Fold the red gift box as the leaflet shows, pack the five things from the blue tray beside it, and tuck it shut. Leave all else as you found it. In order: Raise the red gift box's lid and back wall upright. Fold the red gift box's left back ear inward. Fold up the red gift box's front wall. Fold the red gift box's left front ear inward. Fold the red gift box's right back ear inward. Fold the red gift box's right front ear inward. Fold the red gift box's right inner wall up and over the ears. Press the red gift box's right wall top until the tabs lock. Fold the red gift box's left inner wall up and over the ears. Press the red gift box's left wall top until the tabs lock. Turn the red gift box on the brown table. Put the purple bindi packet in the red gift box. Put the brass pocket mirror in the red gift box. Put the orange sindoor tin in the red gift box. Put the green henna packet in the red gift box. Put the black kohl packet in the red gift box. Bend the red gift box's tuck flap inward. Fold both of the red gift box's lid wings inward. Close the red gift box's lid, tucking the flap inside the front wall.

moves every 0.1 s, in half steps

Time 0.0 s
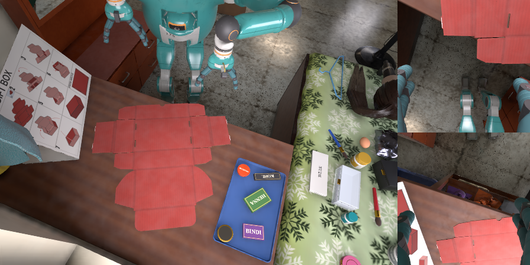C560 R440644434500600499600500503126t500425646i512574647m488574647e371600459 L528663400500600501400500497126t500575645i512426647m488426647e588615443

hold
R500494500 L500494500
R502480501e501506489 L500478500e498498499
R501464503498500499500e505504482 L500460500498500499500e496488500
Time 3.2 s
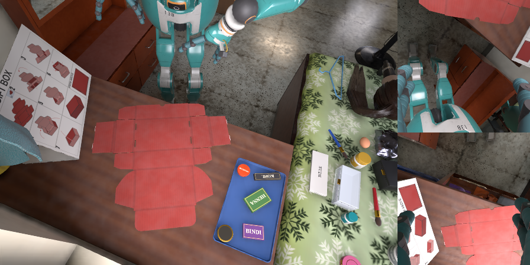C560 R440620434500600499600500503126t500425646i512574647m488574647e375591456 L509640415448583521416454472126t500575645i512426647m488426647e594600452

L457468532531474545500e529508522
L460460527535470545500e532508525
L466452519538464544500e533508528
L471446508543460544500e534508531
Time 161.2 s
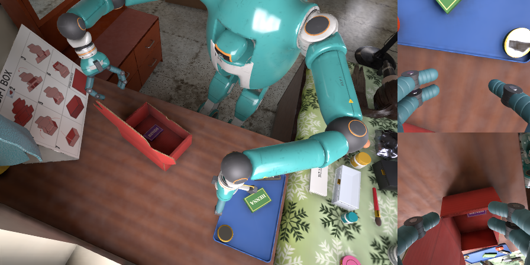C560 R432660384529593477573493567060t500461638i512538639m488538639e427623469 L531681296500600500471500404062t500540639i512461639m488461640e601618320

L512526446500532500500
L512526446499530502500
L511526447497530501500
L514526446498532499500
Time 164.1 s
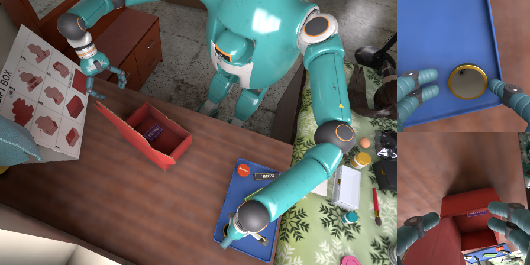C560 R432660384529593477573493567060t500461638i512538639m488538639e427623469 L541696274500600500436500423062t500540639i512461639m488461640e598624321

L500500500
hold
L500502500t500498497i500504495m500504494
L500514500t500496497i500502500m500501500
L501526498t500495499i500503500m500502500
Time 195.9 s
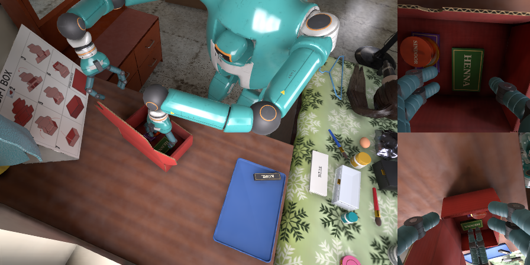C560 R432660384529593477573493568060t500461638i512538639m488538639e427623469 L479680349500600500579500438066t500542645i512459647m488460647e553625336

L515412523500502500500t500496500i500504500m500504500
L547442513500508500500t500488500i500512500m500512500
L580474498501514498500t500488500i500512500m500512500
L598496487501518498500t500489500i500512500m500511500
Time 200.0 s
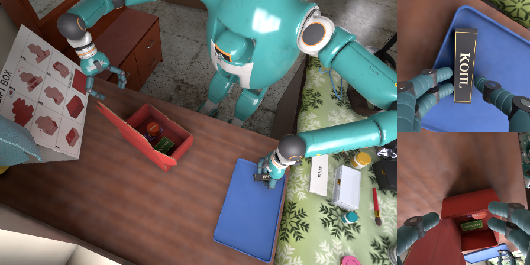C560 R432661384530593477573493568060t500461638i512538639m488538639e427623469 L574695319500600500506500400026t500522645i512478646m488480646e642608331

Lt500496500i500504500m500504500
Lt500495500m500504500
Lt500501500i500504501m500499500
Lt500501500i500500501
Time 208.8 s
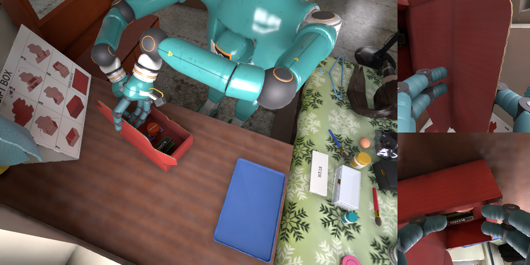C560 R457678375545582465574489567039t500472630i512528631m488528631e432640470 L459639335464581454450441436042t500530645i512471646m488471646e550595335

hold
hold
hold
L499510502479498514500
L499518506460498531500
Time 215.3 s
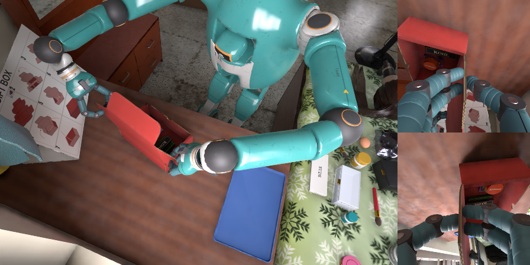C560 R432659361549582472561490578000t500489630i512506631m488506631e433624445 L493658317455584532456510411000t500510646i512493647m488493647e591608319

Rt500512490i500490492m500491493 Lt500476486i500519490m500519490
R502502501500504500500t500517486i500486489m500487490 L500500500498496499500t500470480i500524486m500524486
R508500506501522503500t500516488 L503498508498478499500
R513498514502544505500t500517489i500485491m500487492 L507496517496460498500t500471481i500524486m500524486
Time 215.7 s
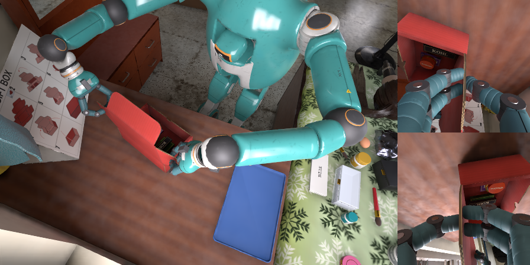C560 R433660361544583467570490571000t500490628i512505630m488505629e432625448 L493658318453584526467510406000t500508645i512494646m488494646e593607319

R519498516500554504500 L508496524496452498500
R521498515500556504500t500517488 L505498525496450498500
R522498514498556504500i500485490m500486491 L504498527496450500500e518468500
R523500512497556505500 L502498528496452500500
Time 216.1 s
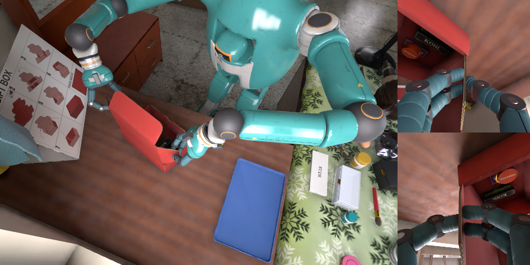C560 R437659364523585453593494536000t500491629i512505630m488506630e429628463 L494658323448585503503505400000t500508645i512494646m488494646e599602319

R524500510497556505500 L501500530496452500500
R528500507495558504500 L499500529495450502500
R529502506495558504500 L497502528494448504500
R529504504494556504500 L494504529495448506500
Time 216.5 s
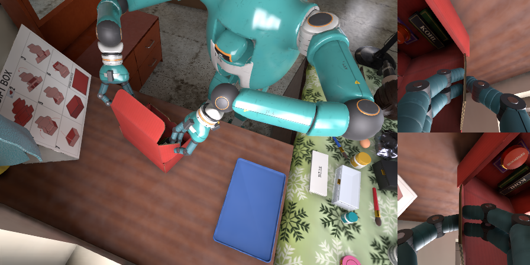C560 R442659366497584446600499493000t500491629i512505630m488505630e428629468 L494658328450584480539501408000t500508645i512494646m488494646e596599319

R529504501493556505500 L493504528495450506500
R527504500490556506500 L491506527495450506500
R528504498490556506500 L491506527494448508500
R527506496488556505500 L489506526493448510500
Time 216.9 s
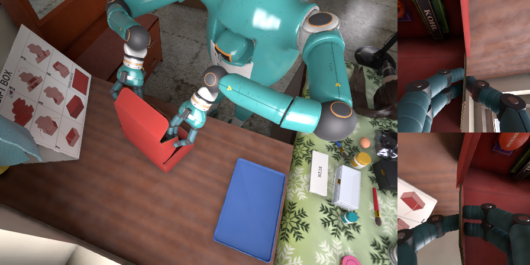C560 R446660366471579447588501453000t500491629i512505630m488505630e431634462 L493659333457579458570500429000t500508645i512494646m488494646e584603320

R526506493487556504500 L488508523492450512500
R525510495484554505500 L491512522489452512500e424522522
R524516506475534514500 L503520524481470520500
R522524518468512524500 L514528525469488525500
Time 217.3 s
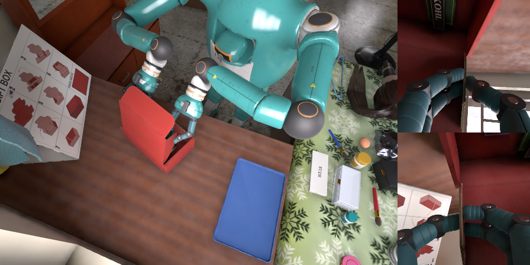C560 R451662366449567447570497428000t500491629i512505630m488505630e436642453 L493662338460568438586504449000t500508645i512494646m488494646e570608324

R519530525466498527500 L520532526465500525500
R513530522470492528500 L520532522466506523500
R511530519474490525500e504522549 L517532515468508519500
R508530515477490524500 L514530512469508516500
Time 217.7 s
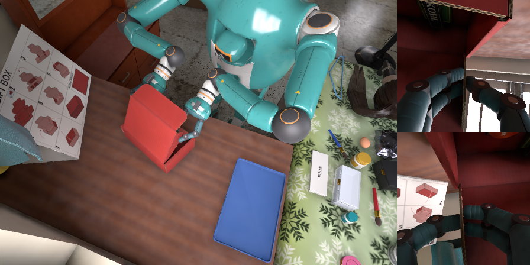C560 R453667370441542431574495433000t500491629i512505630m488505630e438649464 L496668342448543426583505444000t500508645i512494646m488494646e567618326

R503528515482490522500 L512526508473508513500
R503524513487490520500 L510522507476510508500t500478487i500518491m500519491e489516508
R501516507494494512500 L505512503485506503500t500492496i500507497m500507497
Lt500501500i500499500m500499500
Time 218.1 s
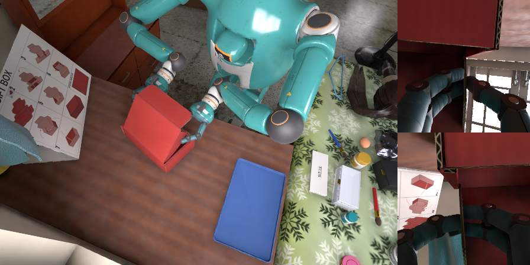C560 R454669372440529425578498437000t500491629i512505630m488505630e438651471 L498671343442529424580501440000t500509645i512494646m488495646e565623328

Lt500501500i500498500m500497500
Lt500502500i500497500m500496500
Lt500503500i500496500m500496500
Lt500509499i500490500m500491500
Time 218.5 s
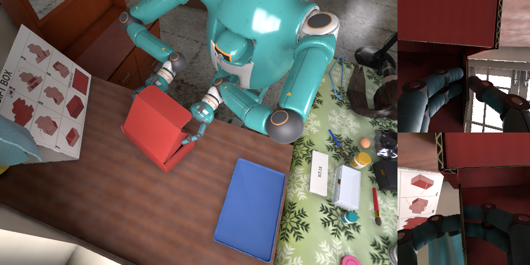C560 R454669372441529425578498437000t500491629i512505630m488505630e438651471 L498671343442529424580501440007t500514646i512490646m488490646e565623328

Lt500509499m500492500
Lt500508499
Lt500502500m500497500
Lt500498500m500498500
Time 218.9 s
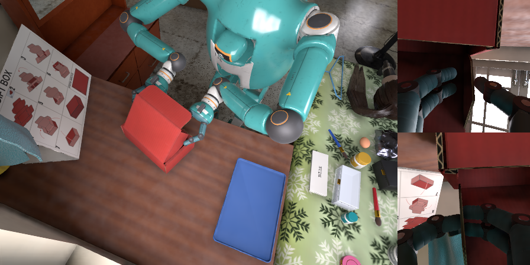C560 R454669372441529425578498437000t500491629i512505630m488505630e438651471 L498671343442529424580501440022t500522645i512482646m488483646e565623328

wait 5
L502500501
hold
Rm500486490
hold
hold
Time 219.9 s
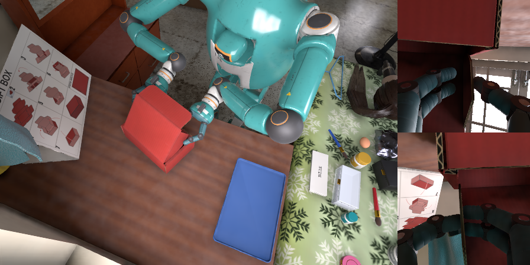C560 R454669372441529425578498437000t500491629i512505630m488505630e438651471 L498671343442529424580501440020t500519645i512482646m488482646e565623328

L508504502491512509500t500502500i500498500m500498500
L516510504480522517500
L521512504477526520500
L520510506478526518500i500498500m500498500e538524492
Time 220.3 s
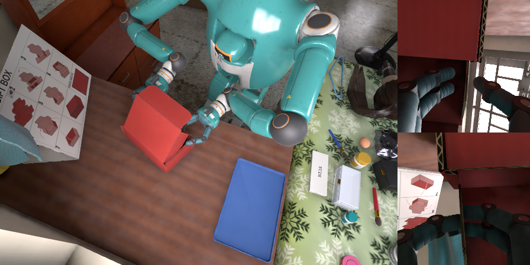C560 R454669372441529425578498437000t500491629i512505630m488505630e438651471 L501672344428512431569501428024t500521645i512480646m488480646e568624327

L520506513487522512500e549530491
L525504522495516504500e547526492
L525500526499514502500e544520493
L526500520500514500500t500503500i500498500m500498500e548516493
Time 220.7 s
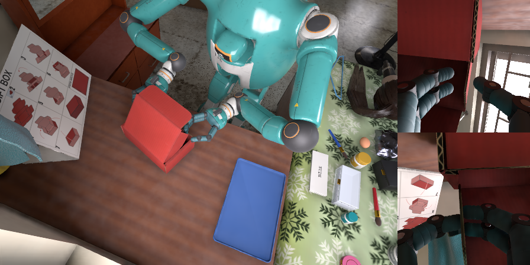C560 R454669372441529425578499438000t500491629i512505630m488505630e438651471 L506673349420507440560501420025t500521645i512479646m488479646e578630325

L534500495498512499500e572504487
L542500465498510499500t500505500i500495500m500496500e586480481
L543494441501508494500t500507500i500493500m500493500
L537486431503504481500
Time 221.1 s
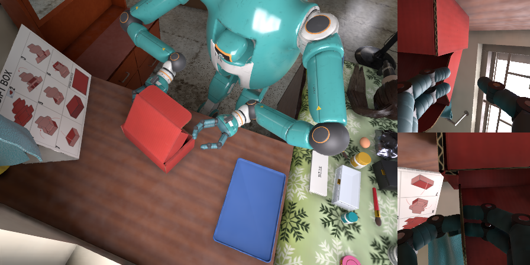C560 R454669372440529425578499437000t500491629i512505630m488505630e438651471 L515672340417511446554498416038t500528645i512473647m488473646e595625321

L512472428505494464500
L488460431505488451500e503380490
L478452446504492444500
L481452461502498443500t500500501
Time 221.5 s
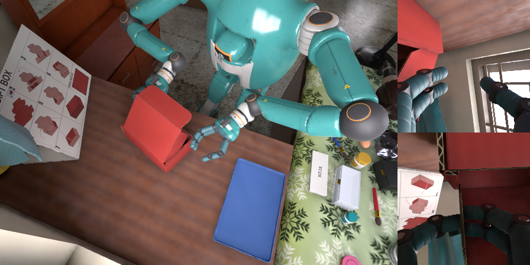C560 R454669372440529425578499437000t500491629i512505630m488505630e438651471 L513665328427537442556483419042t500530645i512471647m488471646e600600319

L489452478500508442500
L491452491500516442500
L492452498500518442500
L491454500499520444500
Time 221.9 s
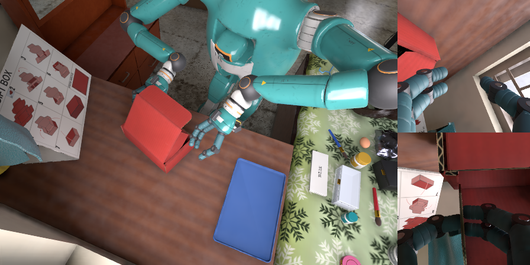C560 R454669372440529425578499437000t500491629i512505630m488505630e438651471 L511654325446567449532460414042t500530646i512471647m488471646e598576323

Rt500516488m500485489 L488456505499524445500
L486456513499528448500
L480460526501536453500
L476464537503544459500
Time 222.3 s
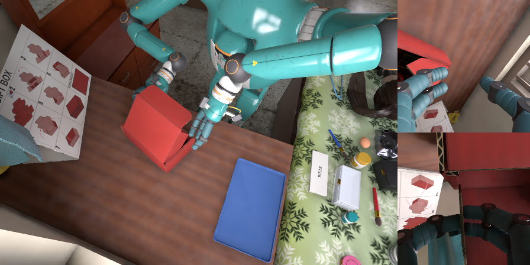C560 R454669372440529425578499437000t500491629i512505630m488505630e438651471 L508645329462584460494455411042t500530646i512471647m488471646e592558332

L474466543504546462500
L471464544503548463500
L471466544503548463500
L471470548505546464500
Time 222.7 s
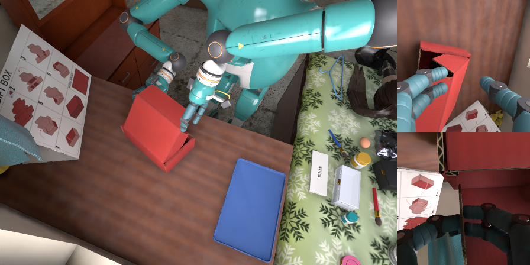C560 R454669372440529425578499437000t500491629i512505630m488505630e438651471 L502638339475593474452465419042t500530646i512471647m488471646e584552338

L461482554505536473500e439492523
L447498560504524484500e426498527
L437512567502512492500e417504532
L434522568e415510535
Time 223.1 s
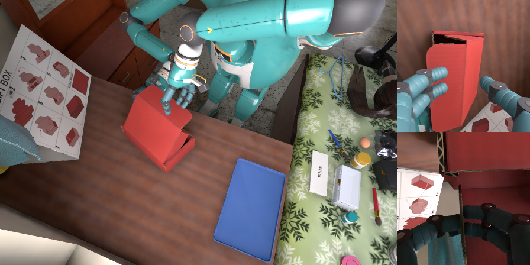C560 R454669372440529425578499437000t500491629i512505630m488505630e438651471 L491638353482596480437473427042t500530646i512471647m488471646e569552343

L441520560e426510536
L454518546
L473508527
hold
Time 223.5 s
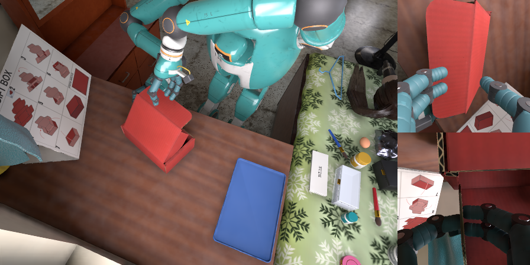C560 R454670372440529425578499437000t500491629i512505630m488505630e438651471 L482641361482596479437473427042t500530646i512471647m488471646e557554349

hold
hold
hold
L504518506
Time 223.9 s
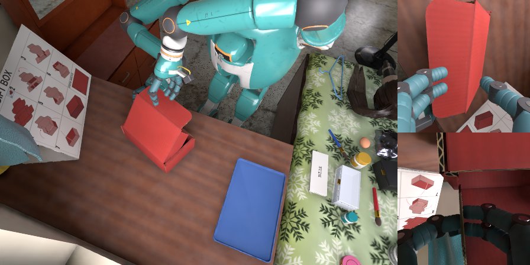C560 R454670372440529425578499437000t500491629i512505630m488505630e438651471 L482641361482596479437472427042t500530646i512471647m488471646e557554349

Rt500513492i500488493m500489492 L507534513
Rt500504498i500496498m500496498 L506534510
Rt500499500i500501500m500501500 L503524504
Rt500498500i500502500m500502500 L500512500
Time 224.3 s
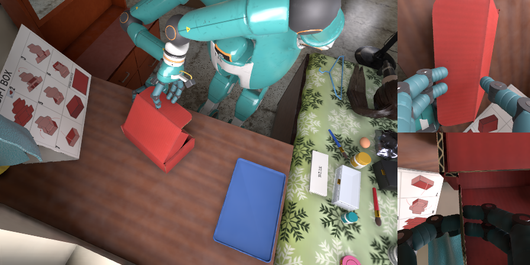C560 R454670372441529425578499437000t500489629i512506631m488506630e438651471 L484648363482596479437473427042t500530646i512471646m488471646e555555349

Rt500497500i500503500m500503500
Rt500496500i500504500m500504500
R499502502499498502500t500496500i500506500m500505500
R505504507489494508500t500491500i500512500m500511500
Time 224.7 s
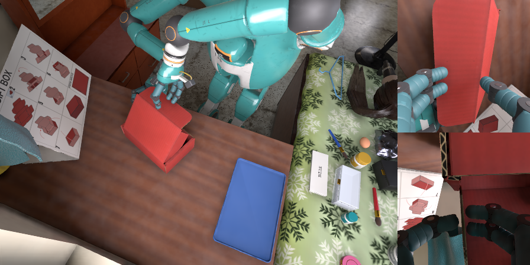C560 R454670372441528424579499438010t500485629i512511631m488511630e438651471 L484648363482596479437473427042t500530646i512471646m488471646e555556349

R515506514479488514500t500493500i500510500
R520506519478486518500
R519506521478486518500t500499500i500502500 Li500499501
R520504523486486511500t500499500i500502500m500502500e499496533
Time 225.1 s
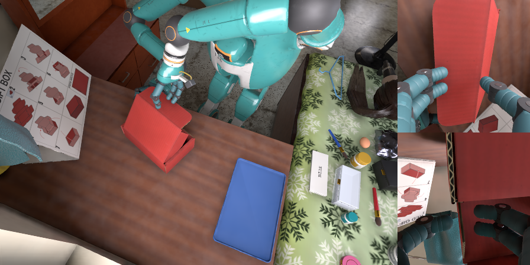C560 R458671376446508416584500446024t500479629i512520631m488519630e440654479 L484648363482596479437473427042t500530646i512471647m488471646e555556349

R522502527495486502500e492484529
R521500529500486500500
R516502531500486500500t500498500i500503500m500503500
R489502535500488500500i500502500 Li500499500
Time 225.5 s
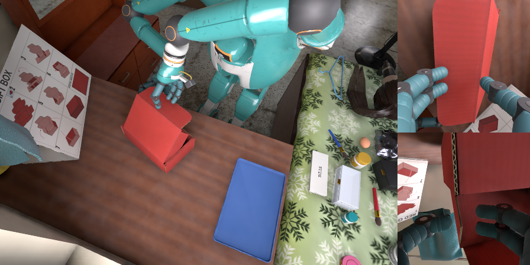C560 R462671382455507411589500455027t500477629i512522631m488522630e438650486 L484648363482596480437473427042t500530646i512471647m488471646e555556349

R459502537501490498500t500496500i500503500m500504500
R437498535508492493500t500489501i500510500m500510500
R429494529516496486500e468398542
R435488509526502475500e469396513 Li500499500
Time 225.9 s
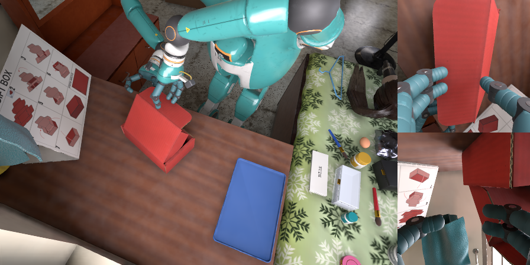C560 R449670389461517410591496459046t500468630i512531631m488531631e433633497 L484648363482596479437473427042t500530646i512471647m488471646e555556349

R447488489537508467500t500498500e470400485
R454486481540510466500e475404474
R454486481540510466500
R455488482538508465500
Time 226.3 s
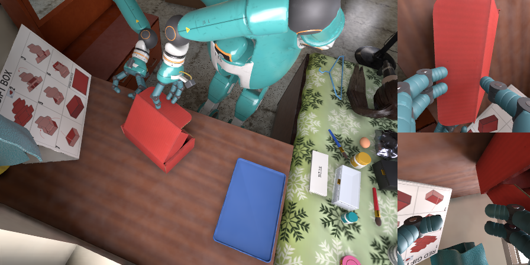C560 R439668385464551422586486452049t500467630i512532631m488532631e427613493 L484648363482596479437473427042t500530646i512471647m488471646e555555349

R457486483537508467500
R458488481536508469500t500499501i500503503m500503504 Li500499500
R464496473536506464500t500495507i500506508m500505508
R473508461534504459500t500495507i500505507m500505507
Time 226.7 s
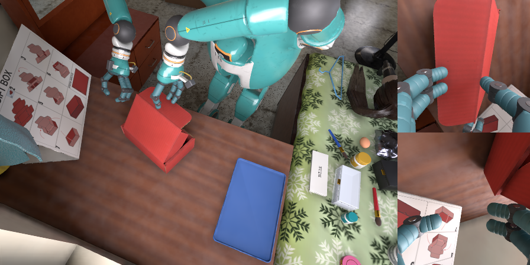C560 R431667380478577440580478443056t500463634i512537636m488537636e426601486 L484648363482596479437473427042t500530646i512471647m488471646e555556349

R477518448533502456500e492506427
R481528436533498454500e495532408
R487532433531496453500e501542397
R490530436527496455500
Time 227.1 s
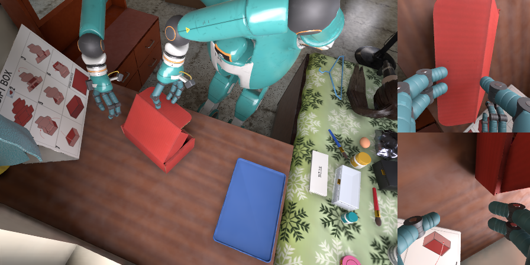C560 R428673367509591460571466438060t500461638i512538639m488538638e425605467 L484648363482596479437473427042t500530646i512471646m488471646e555556349

R491528442525496459500t500499500
R495524448522496466500
R500526451519498472500
R509524451516500477500
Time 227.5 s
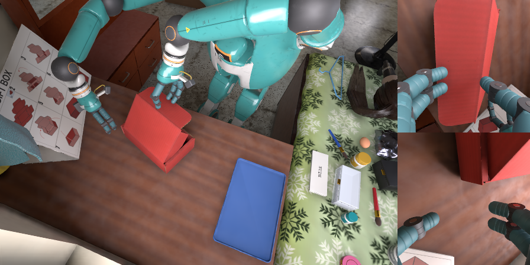C560 R429679356535590475563458435061t500461638i512538639m488538638e431614444 L484648363482596479437473427042t500530646i512471646m488471646e555556349

R538524447509500487500
R564526445
R566524450
R554518460e522504466
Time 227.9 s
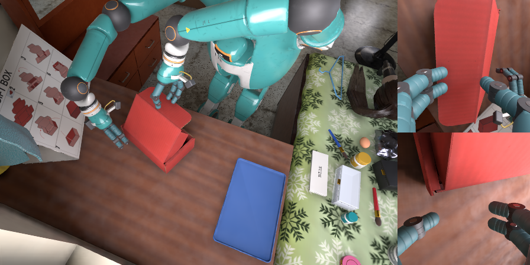C560 R442684345538590478561457434061t500461638i512538639m488538638e439619431 L484648363482596479437473427042t500530646i512471646m488471646e555556349

R530510477500500500500
hold
hold
R499500502
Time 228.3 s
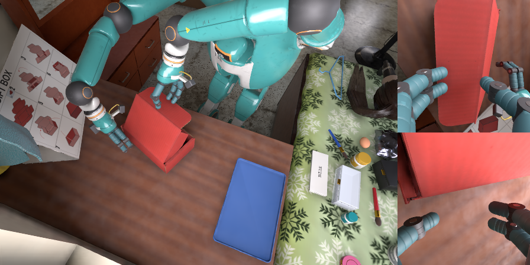C560 R444685344539589478561457434061t500461638i512538639m488538638e441619428 L484648363482596479437473427042t500530646i512471646m488471646e555556349

R502500501
R509502505
R516504508
R518504509
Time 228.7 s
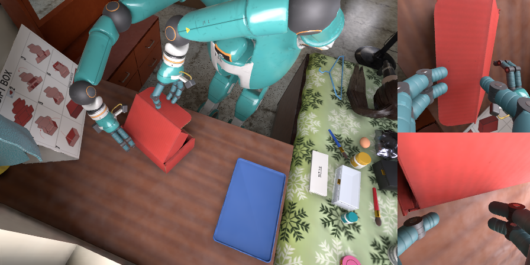C560 R447685345538590477561457434061t500461638i512538639m488538638e439619429 L484648363482596479437473427042t500530646i512471646m488471646e555556349

R520504510 L500502500i500498500
R519504507 L498510499496500503500
R514502503 L498520499493500505500t500501499i500497500m500499500e489496512
R508502502 L499526497492500507500t500501500i500498501e487494516
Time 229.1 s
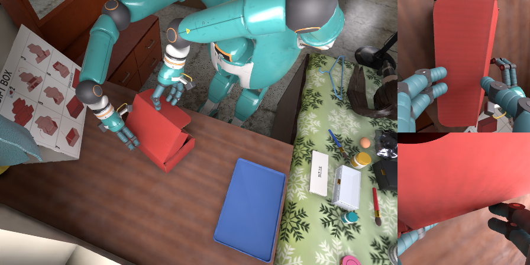C560 R450685346538590477561457434060t500461638i512538639m488538638e438619432 L483650363479595476438468428043t500531645i512470646m488471646e554555350

L499526497491500509500t500502500i500497501m500498500e488496514
L497526496489498508500t500502500m500498500
L496522495489500508500i500497501
L496516495i500499500
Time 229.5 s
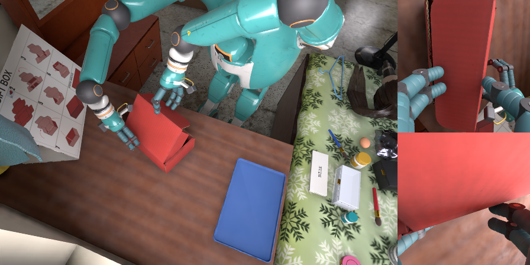C560 R450686346538590477561457433061t500461638i512538639m488538638e438619432 L483655362474592469440460431048t500533645i512466647m488469646e551555353

Lt500501500i500501500
hold
Li500502500
L498504499i500501499
L496512495499500502500t500495499i500505499m500503500
L493522492498498504500t500489498i500509498m500508499
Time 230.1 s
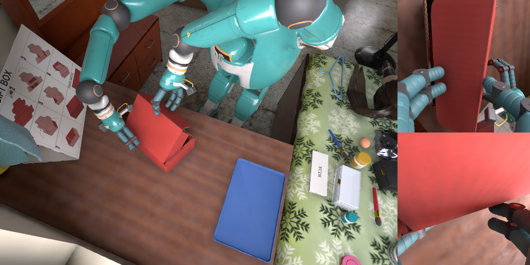C560 R450686346538590477561457433061t500461638i512538639m488538638e438619432 L482656362473591469440459431048t500533645i512468646m488469646e550556353

L492528489501498498500t500482495i500513497m500514497
L492530489505500496500t500481495i500514497m500516496
L495528493t500491498i500508499m500510498
Ri500499500 L499528497500500500500t500498501i500506500m500508499
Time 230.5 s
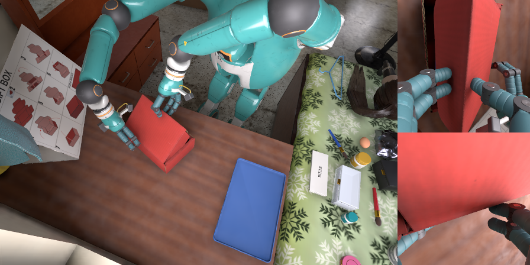C560 R450686346538590477561457433061t500461638i512538639m488538638e438619432 L481661360475592471440461430022t500516640i512477645m488476645e548560352

L502530501t500505503i500503500m500504500e485510508
L503528504497500501500t500506504i500501501m500503501
L502518501
L499508497499500502500t500503501i500500501m500501500
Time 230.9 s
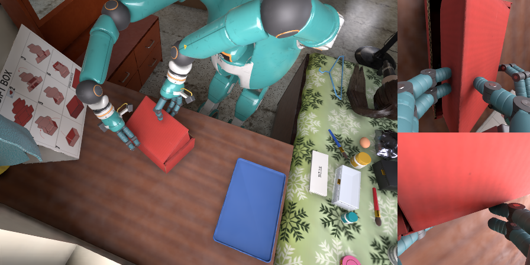C560 R450686346538590477561457433061t500461638i512538639m488538638e438620432 L482666362474592470440460430028t500522644i512477646m488477646e546561353

Lt500502500i500499500m500500501
Lt500502500m500499500
R500500500 Lt500502500i500499500
Lt500507501i500495501m500495500
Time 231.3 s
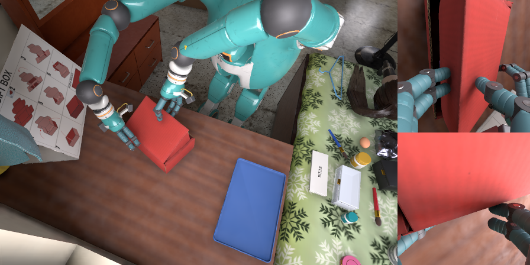C560 R450686346538590477561457433060t500461638i512538639m488538638e438619432 L482666362474592470440460430032t500524644i512475646m488475646e546561353

Li500495501m500495501
Li500495501m500495501
Lm500497501
hold
